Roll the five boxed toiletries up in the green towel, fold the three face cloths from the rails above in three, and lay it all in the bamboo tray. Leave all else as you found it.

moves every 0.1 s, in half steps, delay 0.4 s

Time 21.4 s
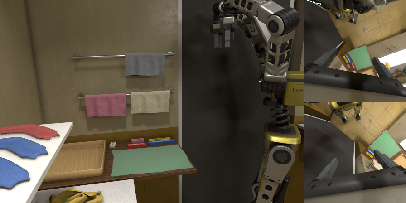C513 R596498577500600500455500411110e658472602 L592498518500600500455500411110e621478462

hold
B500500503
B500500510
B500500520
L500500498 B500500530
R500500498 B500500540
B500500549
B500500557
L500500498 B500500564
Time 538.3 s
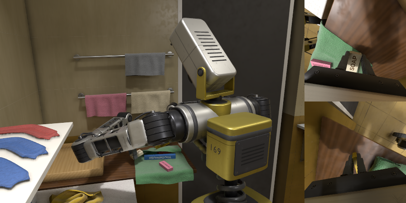C513 R523637564490599509573513433011e594573530 L471633505515598509445500583035e436586434

R500498500
hold
hold
R500500500
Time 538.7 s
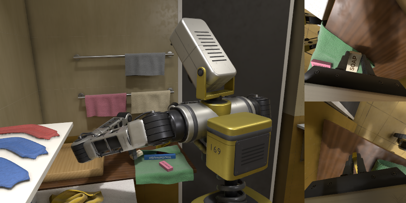C513 R523637564489599510573514433011e594573530 L471633505515598509445500583035e436586434

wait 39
R503486495500506500500e505486503
R508472488498510499500
R513458477497516498500
R512456467495522497500
R515464457495528497500 L500498500
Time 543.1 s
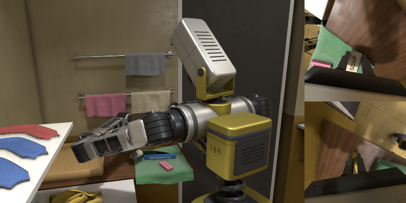C513 R523637564490599510573514433011e594573530 L471633505515598509445500583035e436586434

R516476448493530496500 L500498500500502500500
R517484439493532496500 L499496502
R518488430492534497500 L498496503500502500500
R518492423494534498500e519494501 L499494504500502500500
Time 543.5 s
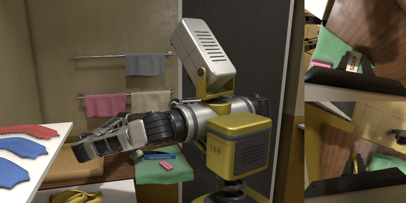C513 R526629559492599509563512423011e599568531 L471633505515598509445500583035e436586434

R518496420495534497500 L501492506500504500500
R515498421493532496500 L499488509502506501500
R512502421492530497500 L495482514502510501500
R507508418494528498500 L495470525500514500500
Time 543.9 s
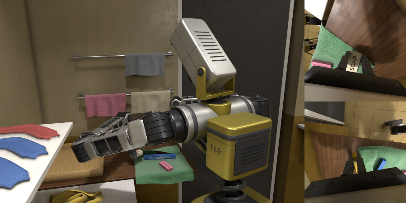C513 R529625547496600506546508411011e602567531 L471632505515598509446500584035e436585434

R503514417496524499500 L493462539500518500500
R500512435496522499500 L492462548500520500500
R500508457496520499500 L491466549502520501500
R500504478497512501500 L491472552505520503500
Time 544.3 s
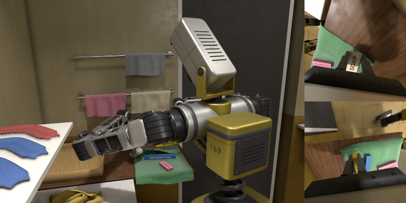C513 R532625530499600503524503403011e604567531 L470630507515598509450500586035e436584436

L492478555509520504500
L491486557511520502500
L489490555511520502500
L489500555511518505500
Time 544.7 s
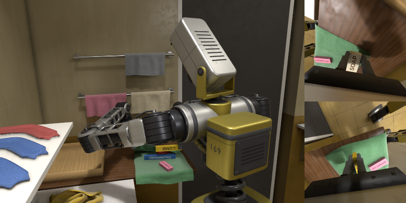C513 R532627516500600500507500400011e603570531 L469622517516598507463500593035e439580445

L491508557513514506500
L491518557514512507500
L489524555515512506500
L489528548513512506500
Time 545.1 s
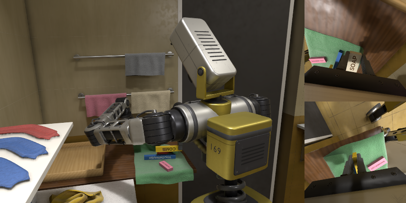C513 R532627515500600500505500400011e603571531 L466619530515598511479492597035e445577455

L491528542511510505500
L494528537509506504500
L492528533509504504500
L494526527507504504500
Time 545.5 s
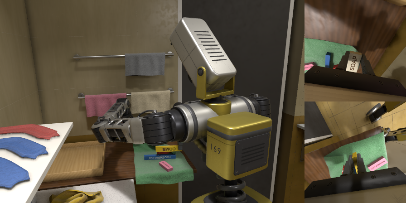C513 R532627515499600500505500400011e603571531 L465622541513597519488483598035e448578459

L494524520505504503500
L497518515505502503500
L498512511
L499506504
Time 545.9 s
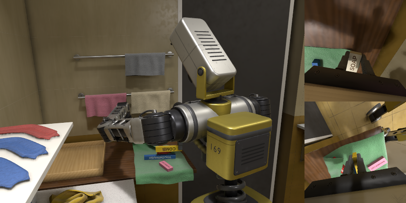C513 R532627515499600500505500400011e603571531 L463629550511596525495475597035e454579464

hold
hold
hold
hold
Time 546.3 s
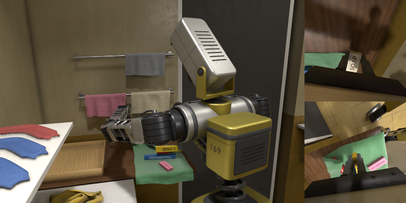C513 R532627515499600500505500400011e603571531 L462632552509596527497473596035e456580465

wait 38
R493502503 L500502500499500502500
R486502507 L499506497496500502500
R479504510 L501510496493500503500
R474506514500502500500 L502512494491500503500
R473506515e474496499 L502514494489500505500
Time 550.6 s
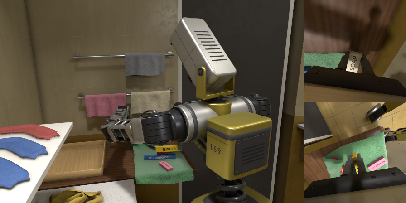C513 R532627515499600500505500400011e602571531 L462632552509596527496473596035e456580465

R474506514 L503516492488500507500
R477508513 L501516491487498508500
R481510511 L501514491487498508500
R481510511 L501514491486500507500
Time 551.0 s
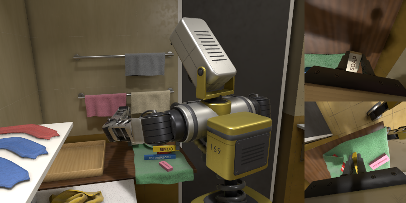C513 R527629518500600500504500400011e598571531 L462635551507597522497478598035e458580468

R482510509 L502512489486500507500
R487510508 L504510491487500508500
R491510506 L503508492490498508500
R492508504 L502506494492498504500
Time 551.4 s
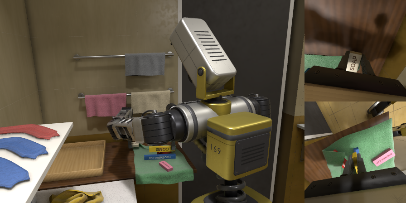C513 R523630520500600500504500400011e595571530 L462638550502599514497486599035e462579470

R496506502 L499504494493500503500
R499502502 L499502497
hold
hold
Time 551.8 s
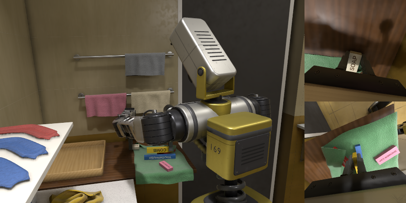C513 R520632522500600500504500400011e592572530 L463640548496600505497495600035e467578473

hold
hold
hold
hold
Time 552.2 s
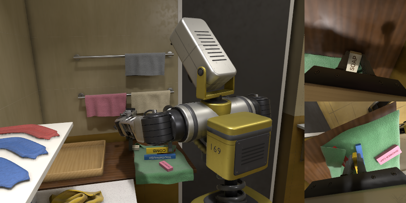C513 R519633522500600500504500400011e591573530 L463641547495600502497498600035e469578475

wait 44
R499502502
L500502500
R499504502
R500504500
R500508500
R500510500 L500502500
R500510500
R500508500
